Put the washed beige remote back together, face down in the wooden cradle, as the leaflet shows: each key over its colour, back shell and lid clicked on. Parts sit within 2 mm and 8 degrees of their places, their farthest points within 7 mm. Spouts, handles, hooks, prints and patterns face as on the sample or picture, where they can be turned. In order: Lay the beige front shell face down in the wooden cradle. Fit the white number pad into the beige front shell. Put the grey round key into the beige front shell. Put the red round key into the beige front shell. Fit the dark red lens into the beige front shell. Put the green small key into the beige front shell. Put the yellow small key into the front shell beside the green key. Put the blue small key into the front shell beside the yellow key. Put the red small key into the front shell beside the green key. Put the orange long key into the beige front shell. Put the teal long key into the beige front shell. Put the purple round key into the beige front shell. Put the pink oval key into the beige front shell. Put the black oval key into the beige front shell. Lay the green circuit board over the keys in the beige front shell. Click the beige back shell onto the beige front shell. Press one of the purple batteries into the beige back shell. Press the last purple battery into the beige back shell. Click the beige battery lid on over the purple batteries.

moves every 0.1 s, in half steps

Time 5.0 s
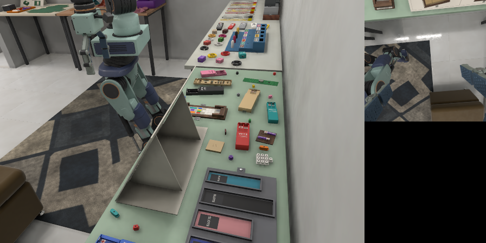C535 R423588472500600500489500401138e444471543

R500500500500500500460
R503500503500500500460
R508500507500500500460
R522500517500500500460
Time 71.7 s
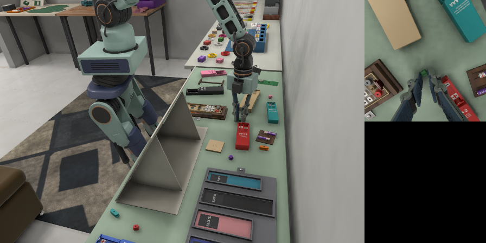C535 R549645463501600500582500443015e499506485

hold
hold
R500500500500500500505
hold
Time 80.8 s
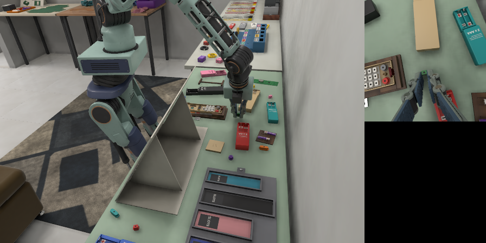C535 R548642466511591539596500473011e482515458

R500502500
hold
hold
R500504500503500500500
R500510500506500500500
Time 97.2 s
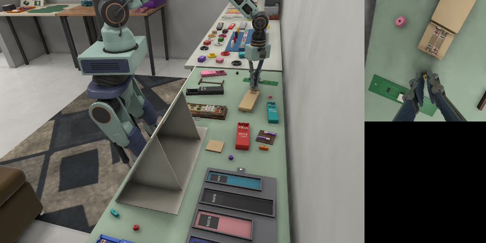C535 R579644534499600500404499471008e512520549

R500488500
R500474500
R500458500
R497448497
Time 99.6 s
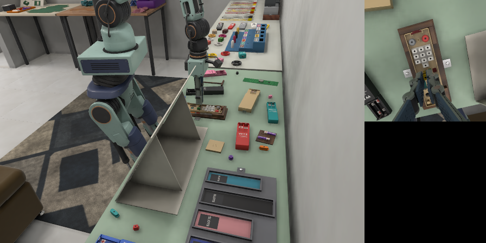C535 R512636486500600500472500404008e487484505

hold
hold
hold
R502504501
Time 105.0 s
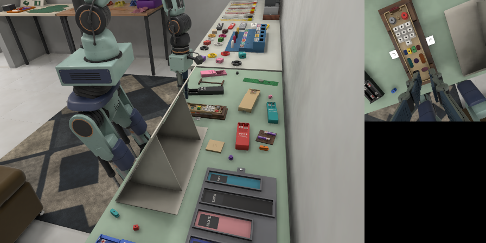C535 R496631486499600499463499407020e470478500

R499500550500558500500
R500500558500570500500
R500500561500576500500
R498500562501578498500
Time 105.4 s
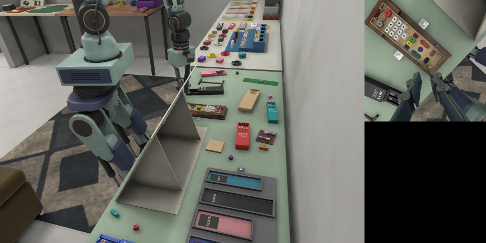C535 R496631499499600499418499442020e469478512

R498502562501576498500
R500504561500574500500
R502510552500564500500
R500516540501550498500
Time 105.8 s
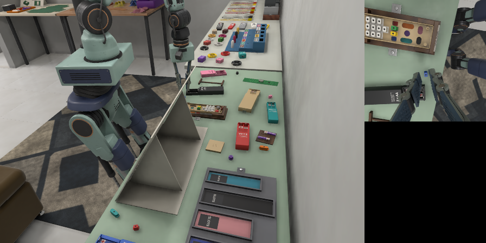C535 R496632511499600499401499485020e466480525

R499520523501532498500
R498520511500516500500
R500516506
R502510501
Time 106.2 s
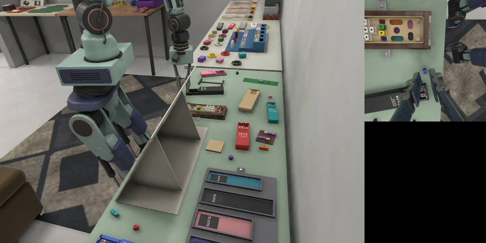C535 R495636514500600499400500501020e469483528

R501504498
hold
R500500500
hold
R500502500
R500510500
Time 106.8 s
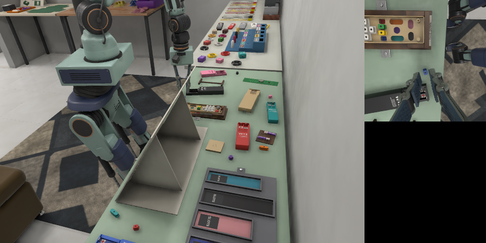C535 R495637514500600500400500501020e470483527

R500520500
R500526500
R503526500
R500520500
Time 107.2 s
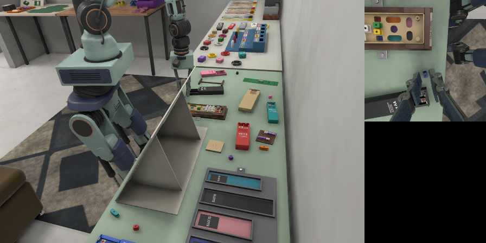C535 R496642514500600499400500501020e476487525

R500514500
hold
hold
hold
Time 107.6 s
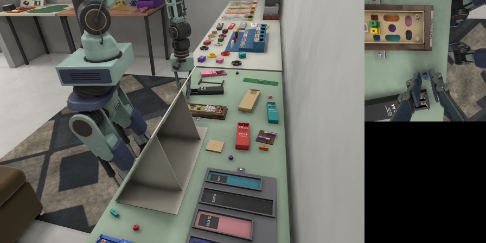C535 R496644514500600499400500501020e478488523

R500500500501500498488
hold
R500500500502500501500
hold
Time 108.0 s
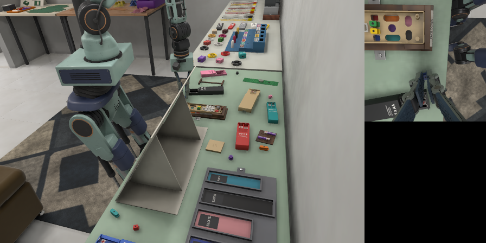C535 R496644514500600500400500501008e478488522

R500500500500500500497
hold
hold
hold
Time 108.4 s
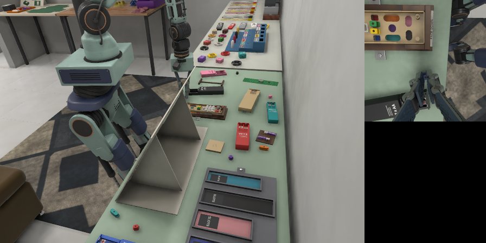C535 R496644514500600500400500501008e478488522

R500488500
R500474500
R500458500
R501450498500498500500
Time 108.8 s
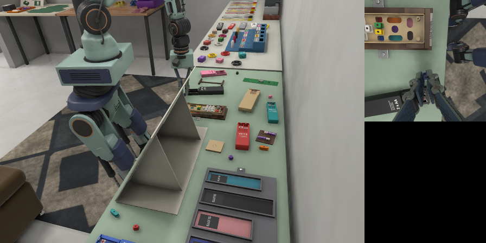C535 R496638514500600500400500501008e472484525

R504452493500490500500
R509464484499478502500
R519482472499458502500
R529496461500440500500
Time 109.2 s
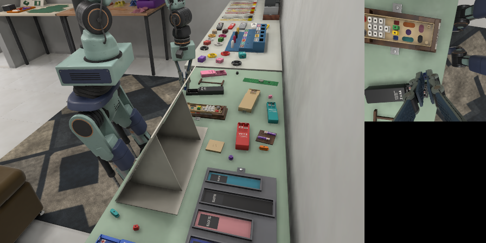C535 R498630510500600500402500483008e466480525

R534502452500430500500
R536500447500424500500e525506456
R535500448500422500500e523506456
R536500447498420499500
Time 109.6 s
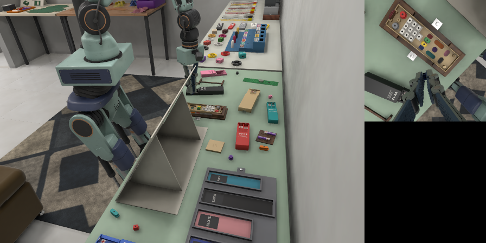C535 R504630501499600501421500439008e472481515

R533502450498426499500
R530504457500434500500
R522510469500452500500
R514516478500470500500
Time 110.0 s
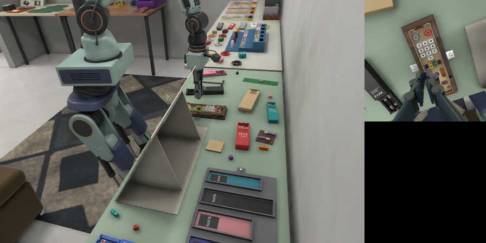C535 R511632490499600500465500406008e476483505

R508520491500484500500
R503520497
R500516500
R500512500
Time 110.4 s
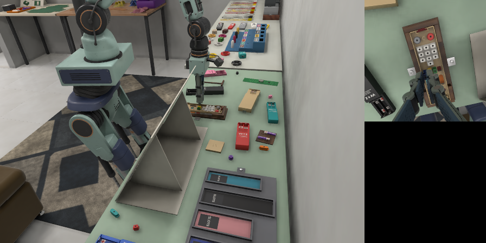C535 R512636489499600500472500404008e479486503

hold
hold
hold
R500504500
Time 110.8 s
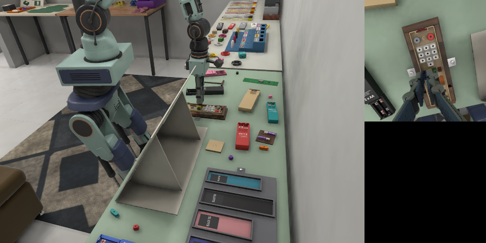C535 R512637489499600500472500404008e480486503

R500510500500500497500
R500510500
R500508500
R500506500
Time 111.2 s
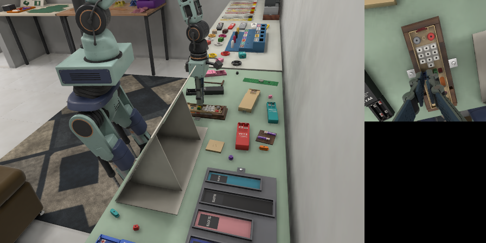C535 R512638489500600500472500404008e481487502

R500506500
R500504500
hold
R500502500
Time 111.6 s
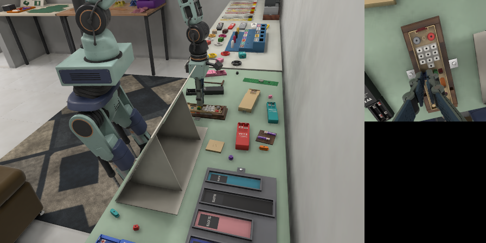C535 R512639489500600500472500404008e482488502

hold
hold
hold
R500500500500500500504
hold
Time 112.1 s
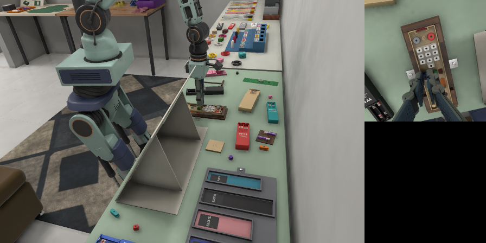C535 R512639489500600500472500404012e482488501

hold
hold
hold
hold
R500484500500500500508
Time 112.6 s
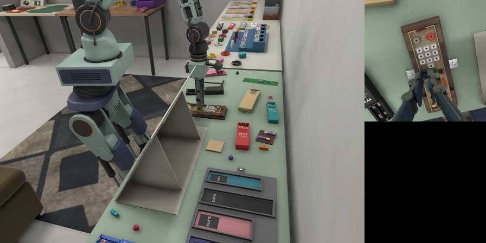C535 R512639489500600500472500404012e482488501

R500466500
R499444502
R496426499
R485412490
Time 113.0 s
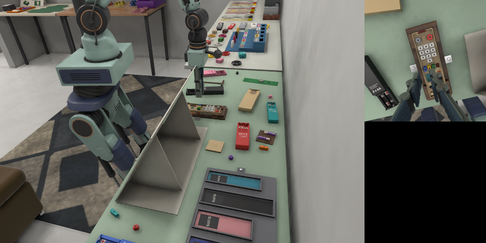C535 R512626489501600500472500404020e473480504

R470406479
R445410463499500502500
R424424447499502502500
R412442428500508500500
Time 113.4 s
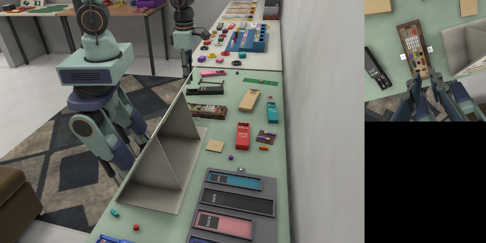C535 R499607480501600500471500404020e451468502

R412464418500520500500
R423484403501538498500
R436496391500554497500
R450502384501566496500
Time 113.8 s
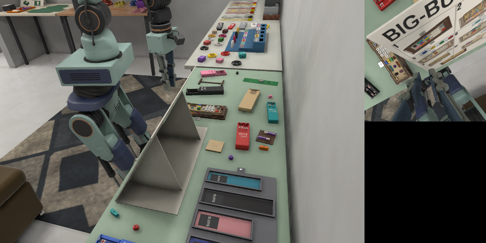C535 R483604458504600501442503418020e439465495

R455502381502574494500
R459502379504574495500
R461502381505574494500e544516462
R462502382505576494500
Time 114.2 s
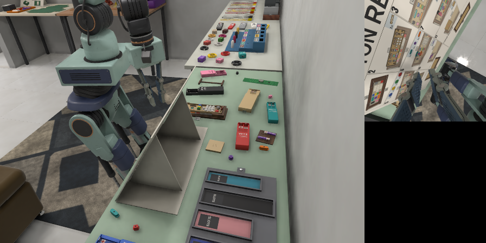C535 R474604433510599502408510462020e446467487

R461500381507576492500
R461500381508574494500
R460502382510574495500
R461502384511576494500
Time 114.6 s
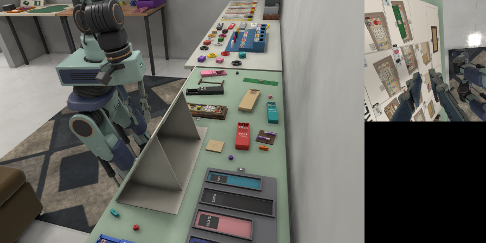C535 R466604407515599502403514520020e455475472

R463500385511574494500
R461500384511572494500
R458502381512574492500
R460514382515572492500
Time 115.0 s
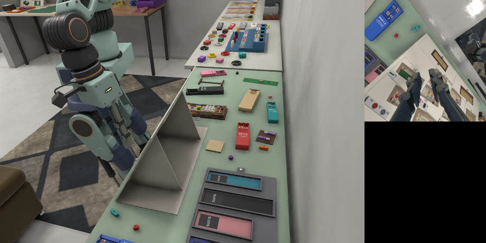C535 R457604381522598502429514569020e459486454

R462530376517574493500
R485552378517572493500
R509566386517568493500
R534578410514560493500
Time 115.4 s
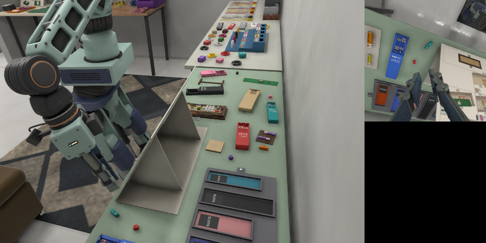C535 R455616356527596504474503597020e458508432

R548584439510548495500e510590455
R543580469504530498500
R527572487500514500500
R513552498498506499500
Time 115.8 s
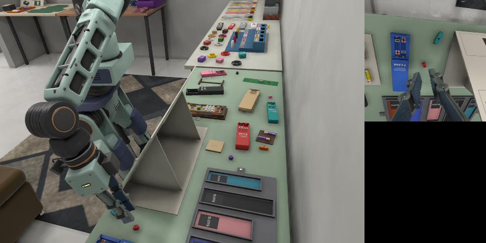C535 R462633350529596503494499600020e459524424

R504534501
R503516503
hold
hold
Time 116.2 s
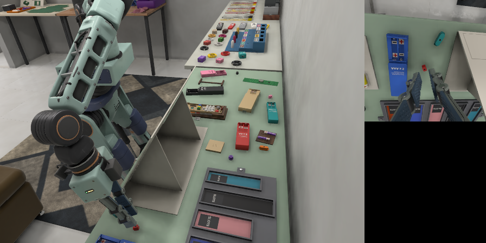C535 R462636350529596502494500600020e459526423

hold
R504512498500492500500
R507522498500484500500
R507528501499486502500
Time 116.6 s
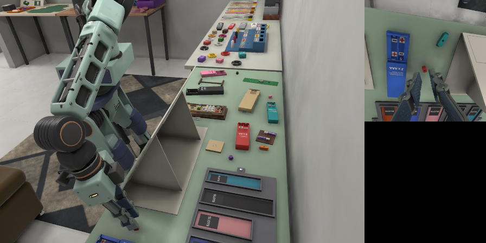C535 R463639350529596504487499599020e459529422

R507526501499492502500
R507522501
R504514498
R503506500
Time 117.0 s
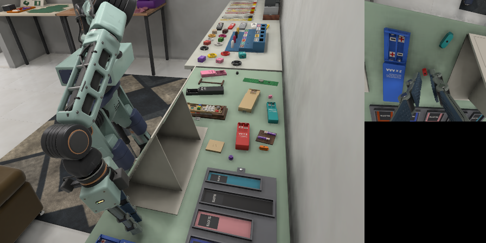C535 R464643350528596505485500599020e459532422

hold
hold
hold
R500500500500500500488
hold
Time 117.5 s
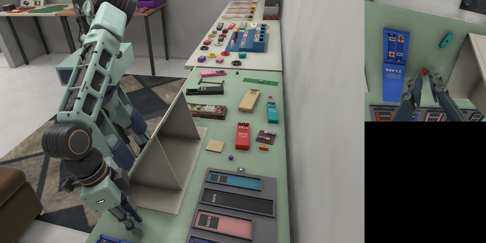C535 R465643350528596505485500599012e459532422

hold
hold
R500500500500500500497
hold
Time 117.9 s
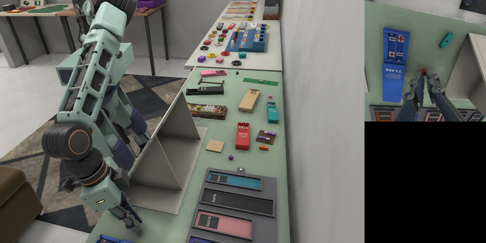C535 R465643350528596505485500599008e459532422

hold
R500486500
R497468500
R497446500
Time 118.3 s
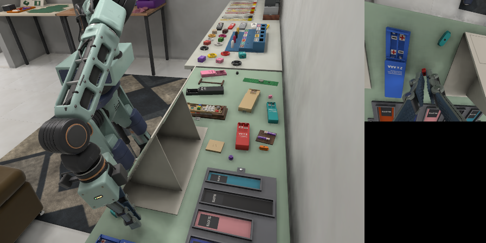C535 R464639350528596504485500599007e459530422

R493428499500498500500
R480414504497488500500e500450518
R464406517495478503500
R453406544491460508500
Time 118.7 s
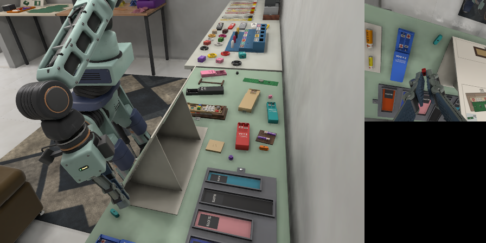C535 R459620352526596504473503596007e459518426

R450410576488442511500
R476424606487432512500
R507442626488426514500
R531466631491422513500
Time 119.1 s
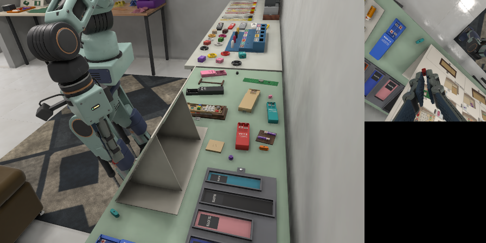C535 R456605376516599504429508570007e462495445

R540488628492420515500
R541500621495422514500e516448594
R542500622498422514500e509456590
R542500622499422513500e499460587
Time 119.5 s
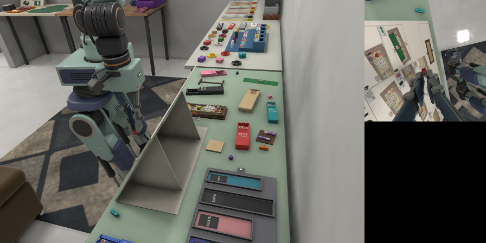C535 R465604402503600505402502519007e464482466

R540502618502422513500
R540502618505422512500
R540500618506424511500
R540500618509424511500
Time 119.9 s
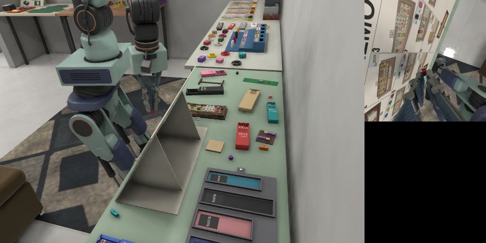C535 R473604429491599506409494460007e461474483

R540500618511424512500
R542500616514426512500
R542500616515428510500
R542500619516434509500
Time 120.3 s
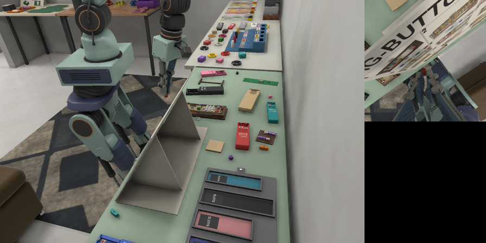C535 R482604454479597506445493417007e458471494

R545502625517440507500
R553514621513456506500
R564530609510472504500e548524539
R582552582507486501500e575544533
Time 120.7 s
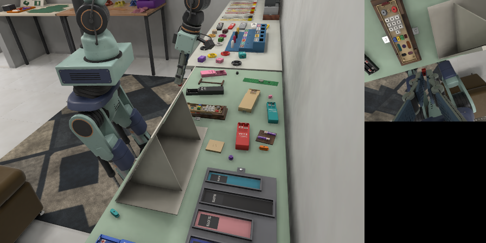C535 R495608479472596507473499404007e463474502

R590568546
R576580513503502500500
R552584492
R526580486
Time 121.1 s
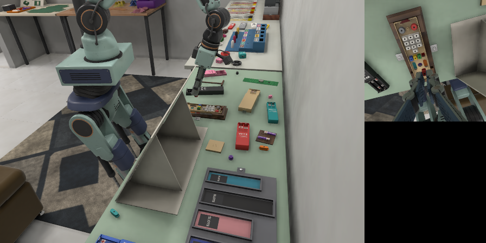C535 R509625482471595508473499404007e481487505

R509572489
R502556494
R501536496
R501518498
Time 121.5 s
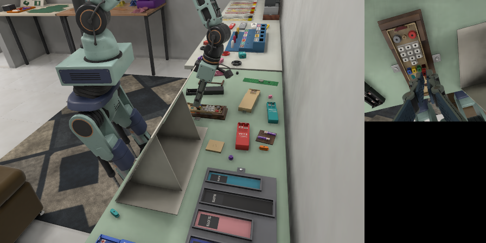C535 R509636481472596508473500404007e489495502

R501504498
hold
hold
R501504498
R501508498
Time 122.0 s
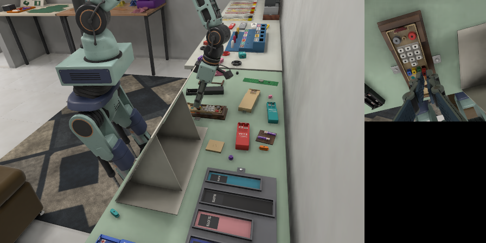C535 R510637481472596508472500404007e489496502

R500510500
R500510500
R500506500
R500504500
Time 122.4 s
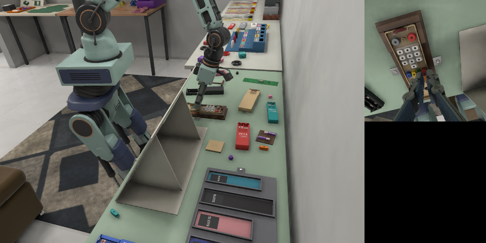C535 R510638481472596508472500404007e490497502

R500504500
hold
R500502500
hold
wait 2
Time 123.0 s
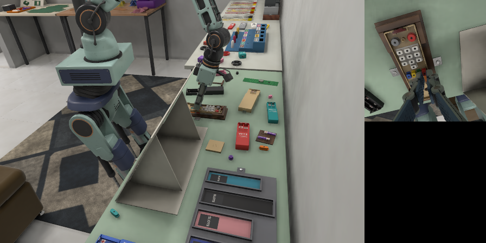C535 R509639481472596508472500404007e490497501

R500500500500500500504
hold
hold
hold
